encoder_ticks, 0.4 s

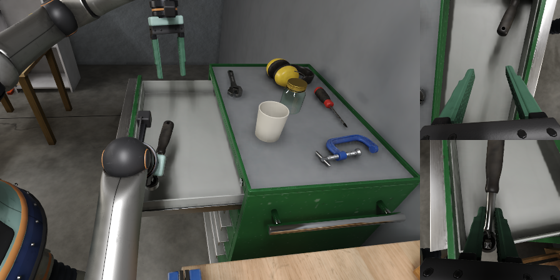R joints 60 -2 -65 97 -124 75 9, 379 199 979, 12 64 -75, 97 -24 -5, 15. L joints 114 73 -91 82 -70 105 -60, 425 418 1112, 7 -27 -96, -97 -25 0, 52. Torso joints 348. Camera 423 -230 1430, 14 74 -65, 99 -13 6
2730,2029,1312,3148,643,2903,2151,15,3345,2875,1018,2984,1246,3248,1364,52,348

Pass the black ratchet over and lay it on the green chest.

2697,2089,1398,3110,812,2793,1889,0,3383,2801,1062,3036,1295,3276,1517,52,348
